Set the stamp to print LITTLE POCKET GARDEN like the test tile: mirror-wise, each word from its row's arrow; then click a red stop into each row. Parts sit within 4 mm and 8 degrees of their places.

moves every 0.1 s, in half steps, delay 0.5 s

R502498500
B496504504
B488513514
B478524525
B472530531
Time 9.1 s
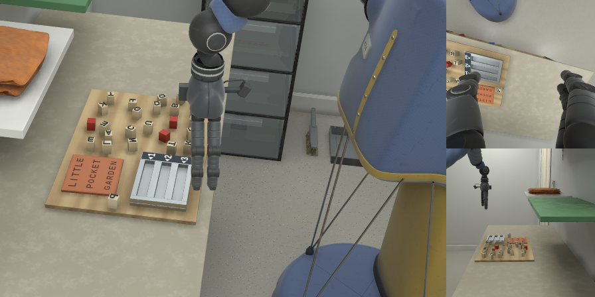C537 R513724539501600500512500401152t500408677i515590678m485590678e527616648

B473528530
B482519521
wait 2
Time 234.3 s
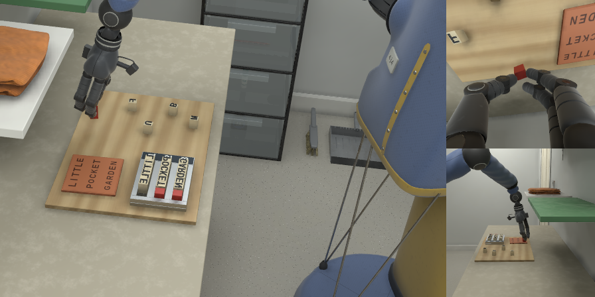C537 R447763628478598500477495403012t500482676i515519678m485514676e513643719

R562498387488430492500e488510444
R562502387485430493500e489512442
R558504394483434493500e489516446
R552506405483442495500e490520453
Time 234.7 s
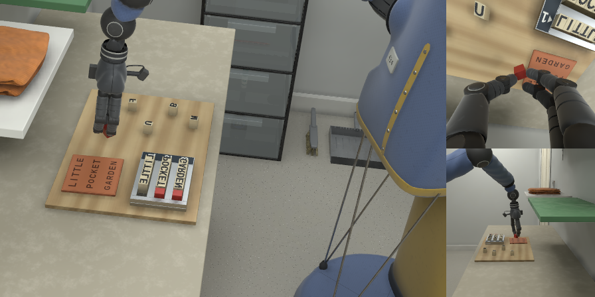C537 R459762606491599492522494403012t500482676i515519678m485514676e511641707

R542506425484456497500e490520464
R528504450488470498500
R517502474494484500500
R507500490498494499500
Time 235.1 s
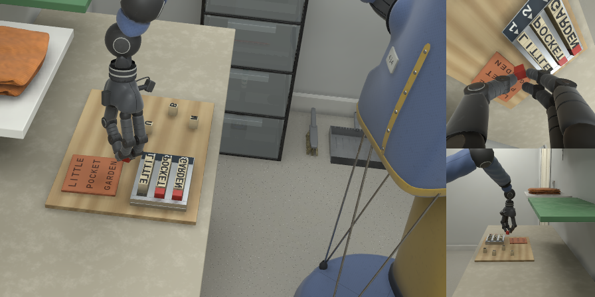C537 R472762582504598482567484427012t500482676i515519678m485513676e509641694

hold
R503498499498500499500
hold
hold
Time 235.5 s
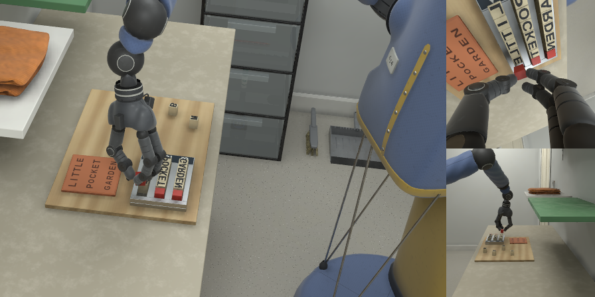C537 R481764566514596476586476455012t500482676i515519678m485513676e508644686

R503502499506508502500
R504510501510514501500
R504518501508512500500
R504522501
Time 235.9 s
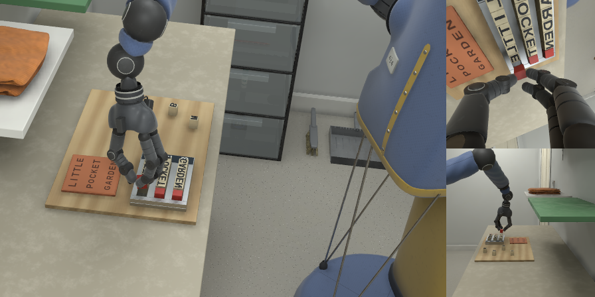C537 R482764565515596475587476458012t500482676i515519678m485513676e508644685

R501520503
R501514503
R497508501
R498504499501500503500
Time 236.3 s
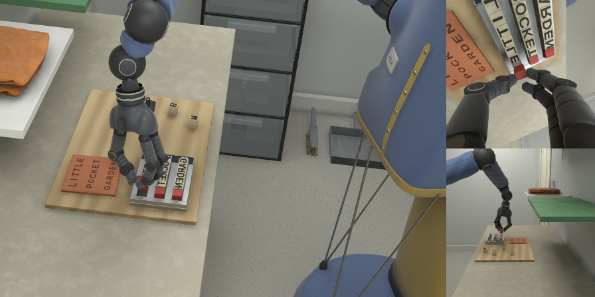C537 R482765565513596477585477453012t500482676i515519678m485513676e508644683

R501502498502500507500
R506502495501500511500
R508502496500500513500
R507500498501500511500
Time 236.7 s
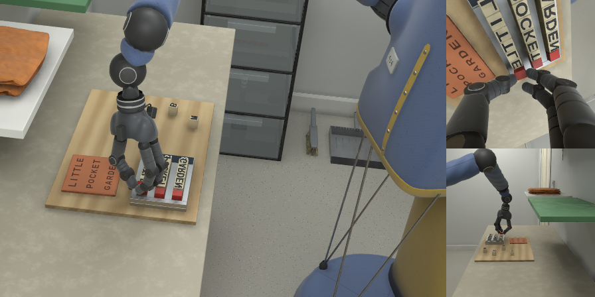C537 R482770566513597478584478451012t500482676i515519678m485513676e507647683

R506498500502500507500
hold
R503498499
hold
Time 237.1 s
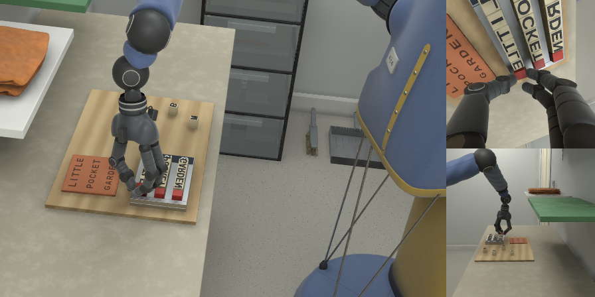C537 R482771566509597479585482451012t500482676i515519678m485513676e507646682

R503496499
R503488499
R503480499
R502472501e506484502
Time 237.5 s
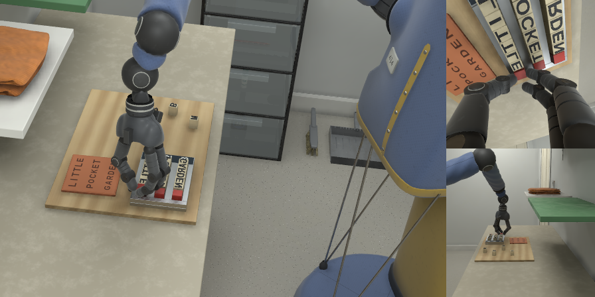C537 R482772566504598480586486451012t500482676i515519678m485513676e508645682

R502468501
R503470499
R503480499
R503488499
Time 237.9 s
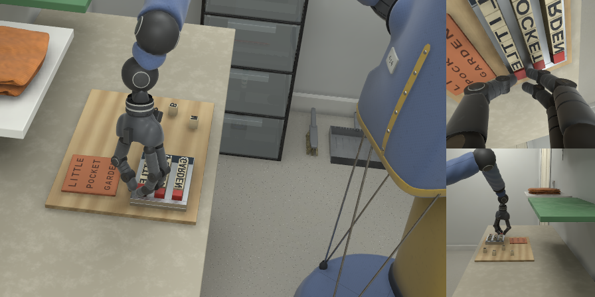C537 R482771566504598480586486451012t500482676i515519678m485513676e508645682

hold
hold
hold
R501500496500498494500
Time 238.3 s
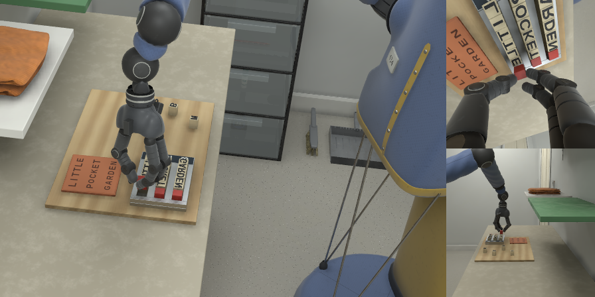C537 R482765566504598480586486451012t500482676i515519678m485513676e509641683

R499502496497498489500
R497504495497500489500
R499508497499500491500
R503516499500498494500
